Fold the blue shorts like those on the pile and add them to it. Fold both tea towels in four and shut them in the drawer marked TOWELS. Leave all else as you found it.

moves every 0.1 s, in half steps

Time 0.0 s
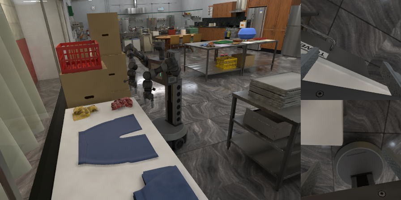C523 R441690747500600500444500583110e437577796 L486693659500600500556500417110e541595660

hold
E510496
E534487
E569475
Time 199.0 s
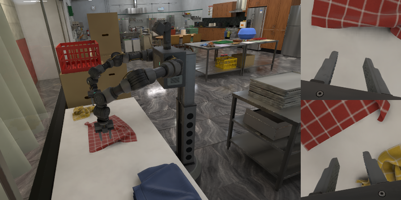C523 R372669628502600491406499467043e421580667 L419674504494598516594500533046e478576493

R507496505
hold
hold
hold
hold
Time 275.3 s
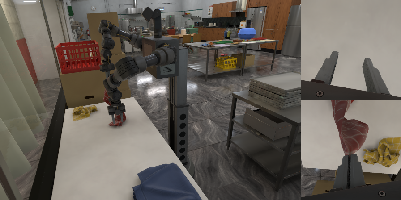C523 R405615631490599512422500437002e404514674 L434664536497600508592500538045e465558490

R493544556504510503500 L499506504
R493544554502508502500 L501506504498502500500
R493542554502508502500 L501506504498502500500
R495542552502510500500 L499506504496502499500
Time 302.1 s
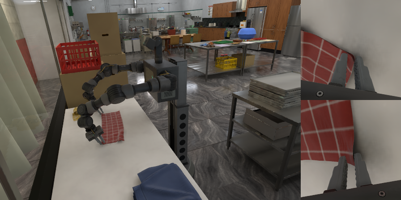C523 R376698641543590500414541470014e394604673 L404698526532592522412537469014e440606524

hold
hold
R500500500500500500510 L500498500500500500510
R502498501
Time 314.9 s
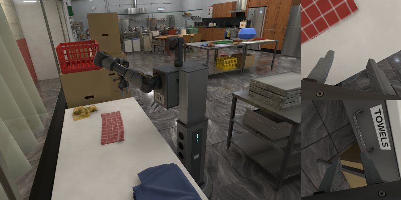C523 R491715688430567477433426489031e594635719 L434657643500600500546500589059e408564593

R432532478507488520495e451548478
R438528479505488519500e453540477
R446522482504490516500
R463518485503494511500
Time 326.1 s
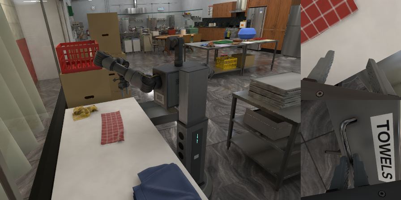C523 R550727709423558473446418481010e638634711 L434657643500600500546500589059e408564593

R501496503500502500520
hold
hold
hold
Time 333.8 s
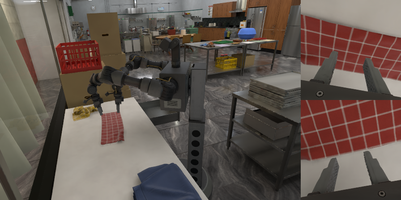C523 R424670593490599498477500597046e462582645 L393670585516599504477500597047e428581544

R502500506 L502500506
hold
hold
hold
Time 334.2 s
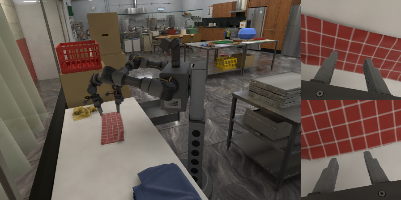C523 R424670593490599498477500597046e461582644 L393671586516599504477500597047e429581543

R499500498
hold
hold
hold
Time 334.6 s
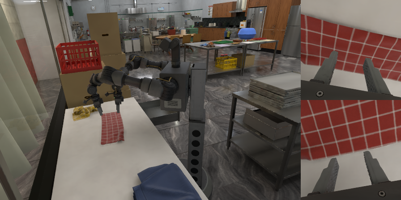C523 R424671593490599498477500597046e461582644 L393671585516599504477500597047e429581543

E503496
E513486
E522478
E521479
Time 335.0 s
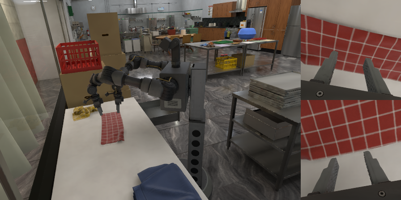C523 R424671593490599498477500597046e461582644 L393671585516599504477500597047e429581543

hold
hold
hold
hold
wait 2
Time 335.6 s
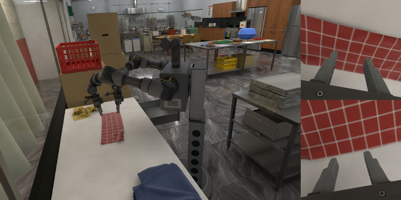C523 R424671593490599498477500597046e461582644 L393671585516599504477500597047e429581543

R502540502 L502540502e492534501
R502580502 L502580502e487566505
R502602502 L502604502
R498592502 L498592502
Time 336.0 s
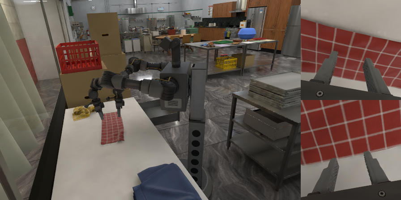C523 R425682593490599498477500597046e460590644 L393682586517599504477500597047e427591544

R502574502 L502576502500502500500
R504562499 L504560501
R502548500 L502548502
R500544500e498546500 L500542502
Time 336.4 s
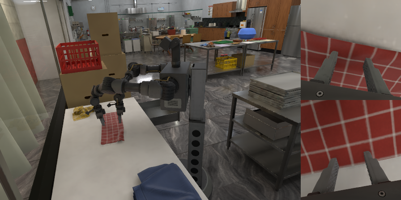C523 R425696593490599498477500597046e459600643 L393695586517599504477500597047e426600546

R500532500 L498534500
R500524500 L500522500e500524502
R500512500 L500512500
R502508500 L502506500
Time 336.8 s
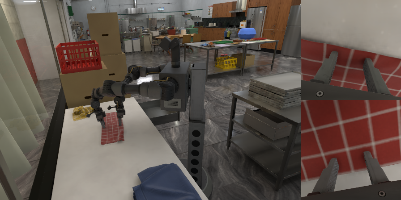C523 R425701593490599498477500597046e459605643 L393701586517599504477500597047e426605547

hold
L500502500
R500504500500502500492 L500502500500500500490
hold
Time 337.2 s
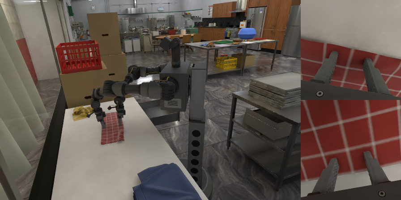C523 R425701593489599498477500597043e459605643 L393701586516599504477500597047e426605547

hold
R500504500500500500497
hold
hold
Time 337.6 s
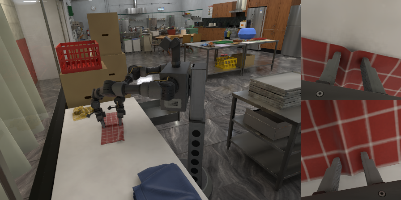C523 R425701593489599498478500597036e459605643 L393701586516599504477500597037e426605547

R500502502500500498494 L500502500500500498493
hold
hold
hold
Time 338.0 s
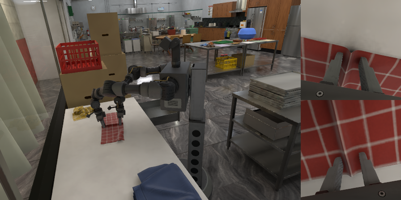C523 R425701593490599497477500597030e459606643 L393701586517598504477500597030e427606547

R500504500500500500492 L500502500500500500492
hold
hold
hold
R500502500500500500490 L500502500500500500492
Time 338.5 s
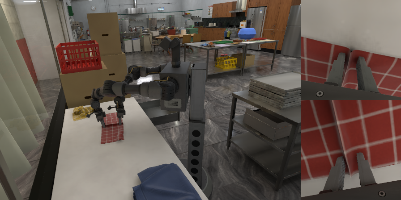C523 R425701593490599497477500597023e459606643 L393701586517598504477500597022e427606547

hold
hold
hold
R500504500500500500493 L500502500500500500493
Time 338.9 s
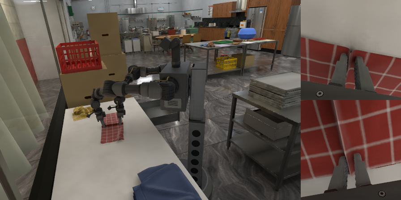C523 R425701593490599497477500597007e459606643 L393701586517598504477500597008e427605547

R500504500500500500493 L500502500500500500493
hold
L500502500500500500495
hold
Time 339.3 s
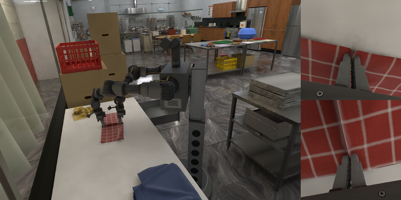C523 R425701593490599497477500597004e459606643 L393701586517599504477500597004e426605547

hold
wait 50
R500486502 L498484500
R500466502 L498466500
R498450502500500500495 L498450500
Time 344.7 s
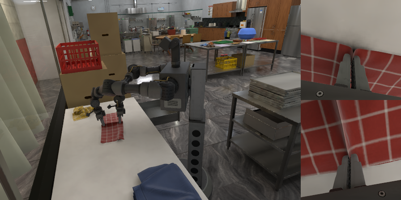C523 R425697593490599498477500597003e459604644 L393697586517599504477500597004e426603546

R502446500 L502446500
R500442500 L502442500
R500440500 L500440500
R500438500 L500440500
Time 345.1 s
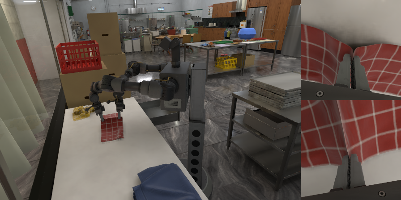C523 R425686593490599497477500597002e459597645 L393686586517599504477500597004e426596544

R500436500 L500436500
R500432500e507452505 L500432500
R502430500e509448502 L502430500
R500426500e510446500 L502428500
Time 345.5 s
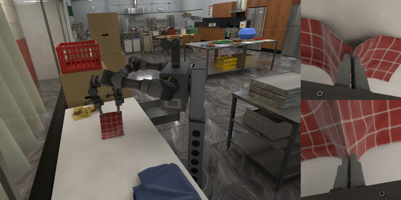C523 R425672593490599497477500597002e460587646 L393673586517599504477500597004e427587543

R500426500e512448500 L502424500
R500422500e516440499 L500420502
R502420502e520434496 L500418500
R502414502e523428494 L500414500e523438512
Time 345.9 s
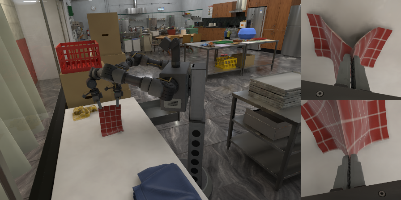C523 R425657593490599498477500597002e463576646 L393657586517599504477500597004e430577544

R500412500e525434493 L502412500e527436515
R500410500e530430488 L502410500
R500410500e534428485 L500410502
R500416500 L500416500e531448525
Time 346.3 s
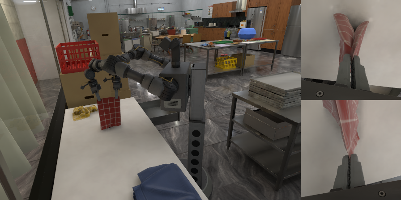C523 R425640593490599497477500597002e469562644 L393640586517599504477500597004e435566547

R500430500 L500430500e531454523
R500446500 L500444500
R500462500 L500462500
R500478500e513480493 L500478500
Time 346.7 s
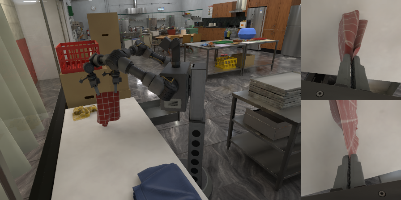C523 R425630593490599497477500597002e473555642 L393630586517599504477500597004e440559551

L500492500
hold
hold
hold
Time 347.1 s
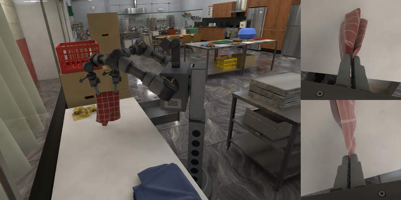C523 R425629593490599497477500597002e474553641 L393629586517599504477500597004e441558552

hold
hold
hold
hold
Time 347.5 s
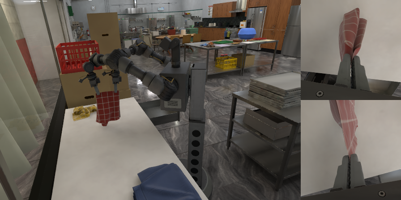C523 R425629593490599497477500597002e474553641 L393629586517599504477500597004e441558552

hold
hold
hold
hold
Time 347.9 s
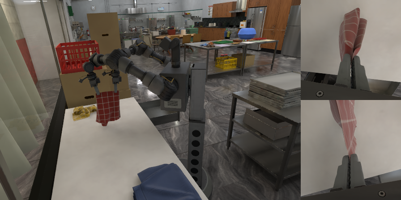C523 R425629593490599497477500597002e474553641 L393629586517599504477500597004e441558552

hold
hold
hold
hold
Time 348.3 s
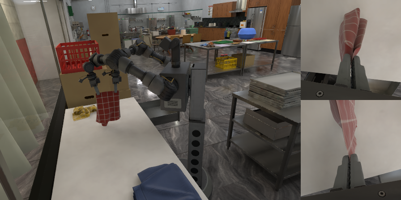C523 R425629593490599497477500597002e474553641 L393629586517599504477500597004e441558552

hold
hold
hold
hold
R502498534511492504500 L506502523511492502500
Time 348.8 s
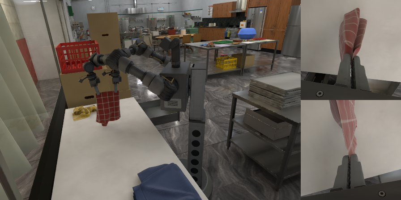C523 R425629593490599497477500597002e474553641 L393629586517599504477500597004e441558552

R505498568520484506500 L513500548520484506500
R505498589526480509500e526462528 L514498563526478509500
R503498591526478509500e529458523 L511494567526478509500
R500496587526480507500e526464521 L504494566526480509500
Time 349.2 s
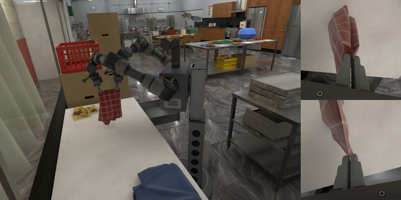C523 R425629608484598511466484593002e478548646 L395629596511598519466485593004e436560540

R494496587522482506500e518476529 L501496567524482508500
R489500583515486505500 L496498566517484505500
R487500582509488504500 L494500566509488502500
R485500584504490501500 L491500571504490501500
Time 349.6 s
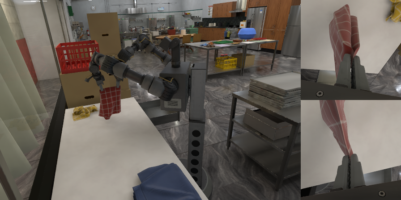C523 R424629624479596519457473586002e480544654 L395629609504595532457473586004e434563539

R485500582502490502500 L491500571502492502500
R481502583502492502500 L487500572502492502500
R478500579502492502500 L483500570503490504500
R476500578502492502500 L479502571502490502500
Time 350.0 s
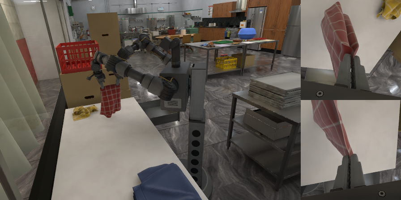C523 R420629640477595519453472583002e482545665 L392629623502594533453472583004e438566555

R474500578502492502500 L477504572502490502500
R475502572504492501500 L476502568502492502500
R477500561502494502500 L477498559503494504500
R482500542502494502500 L480498545503496504500e522534553
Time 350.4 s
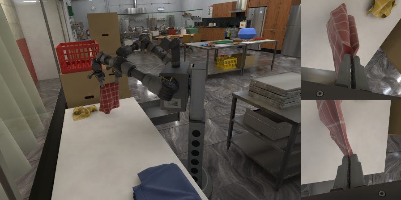C523 R415629654475595519448470580002e483546673 L388629636499594534448470580004e445574575

R485500529 L485498529502496502500
R492500514502498502500 L493498516
hold
L500500500
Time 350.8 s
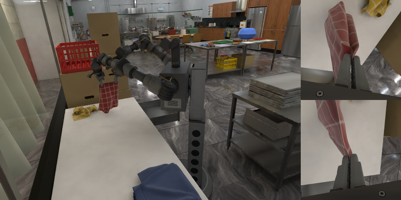C523 R413629658474595520447469579002e483547675 L386629640498594535447469579004e447577579

hold
hold
hold
L500500500
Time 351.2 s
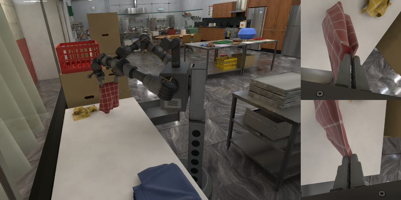C523 R413629658474594520448469579002e483547675 L386629640498594535447469579004e447577579

hold
R502498498
hold
hold
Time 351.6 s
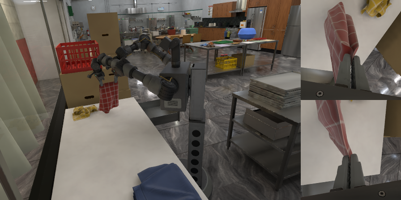C523 R413629658474595520448469579002e483547675 L386629640498594535447469579004e447577579

hold
R500500500
hold
hold
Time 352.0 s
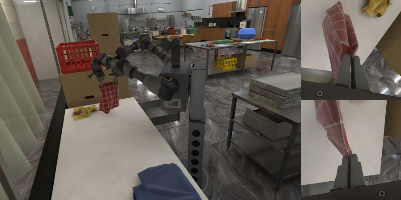C523 R413629658474595520448469579002e483547675 L386629640498594535447469579004e447577579

hold
hold
hold
hold
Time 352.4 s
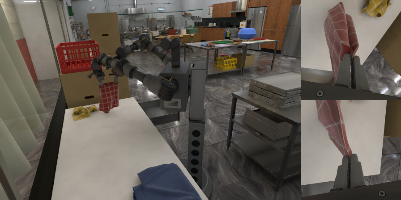C523 R413629658474595520448469579002e483547675 L386629640498594535447469579004e447577579

hold
hold
hold
hold
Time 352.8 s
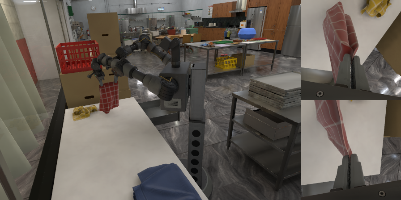C523 R413629658474595520448469579002e483547675 L386629640498594535447469579004e447577579

R513526481 L511528482e478480459
R525554463 L524556463
R535572447 L535570447
R534572443 L536568440
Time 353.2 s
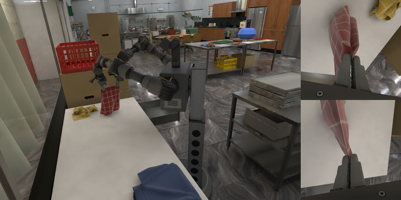C523 R418639651474594520448469579002e481550674 L391640633498594535447469579004e439574566

R535572440e474526481 L537566440
R540572442e472526473 L542568443
R543570439e471528467 L546570440
R545570437e471534463 L545572437
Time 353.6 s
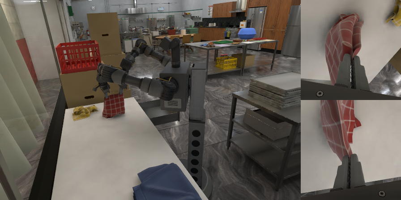C523 R426653639474594520448469579002e475556669 L399653622497594535447469579004e429579544

R543570435e469536457 L545572435
R543570435 L545572435
R545570435 L545572435
R545570435 L545570435
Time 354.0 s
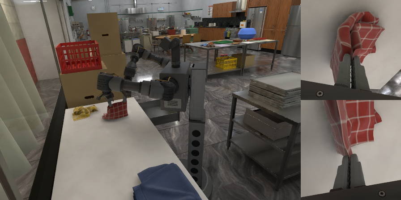C523 R434667627474594520448469579002e469563660 L407667609498594535447469579004e425587528

R545570435 L545570435e494536434
R545572435e471562444 L545572435
R545570435e472574448 L543570435
R543568437e477574443 L543570437
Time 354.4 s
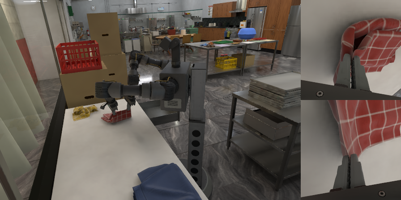C523 R443681614474595520448469579002e463576649 L415681596498594535447469579004e424595515

R541564439e487560431 L541564439500500502500
R539560440502498502500 L540560442502500502500
R538554444505498503500 L538554444504500501500
R535548449 L535548449504500501500
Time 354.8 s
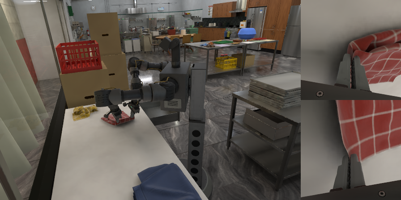C523 R450692603473594522447467578002e461587634 L423692585497593537448467579004e425604504

R529538458502500502500e499560453 L528538456
R522528467e495566483 L522530467502500502500
R514518479e494560499 L514518479
R510512488500500500512e498544498 L510512488500500500510
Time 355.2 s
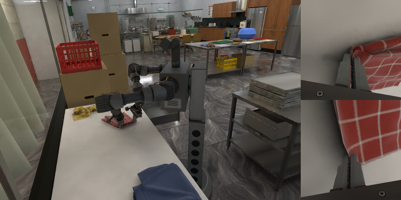C523 R454698596473594522448466578002e461598629 L427698579496592538448465578004e427609496

Re500524498 L505504493
hold
R500498500
R500500500500500500512 L502500502500500500512
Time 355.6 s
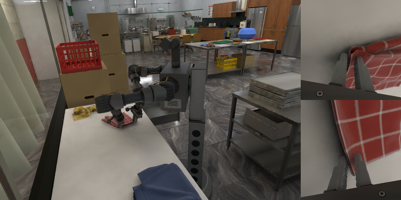C523 R455698596473594522448466578021e461601629 L427698578496593538448466578020e428609495

hold
hold
hold
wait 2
R502494500 L500496498
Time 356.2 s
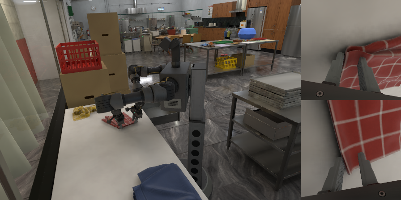C523 R455698596473594522448466578026e461601629 L428698578496593538448466578026e428609495

R509474492498500498500e503470495 L502474491498500498500
R515450485493500497500e506440497 L507450482493500497500
R515440485491500496500e507424505 L509438482491500496500
R512442490491498494503e505436517 L509442484491502496503
